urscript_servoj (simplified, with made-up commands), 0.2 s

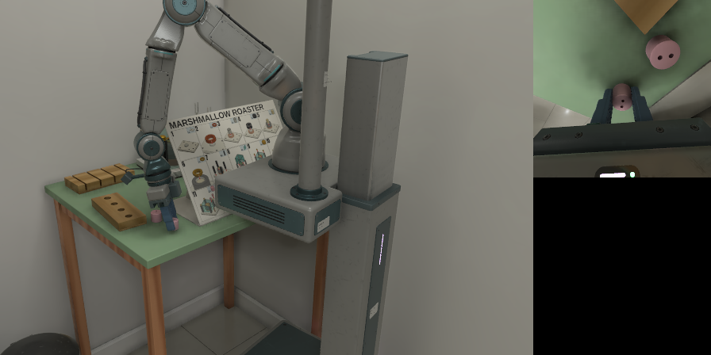R joints -41 44 10 126 -12 23 26, 273 276 20, -17 -12 -98, 57 -82 0, 26. Torso joints 596. Base. Camera -640 1029 617, 57 -73 -37, -78 -62 2
servoj([-0.7220, 0.7696, 0.1821, 2.1909, -0.2020, 0.3998, 0.4492])
rq_move(196)
set_torso([0.596])
set_base([0.000, 0.000, 0.0000])

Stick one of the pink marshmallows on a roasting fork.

servoj([-0.6971, 0.6884, 0.2086, 2.2088, -0.1850, 0.4648, 0.4351])
rq_move(199)
set_base([0.000, 0.000, -0.0001])
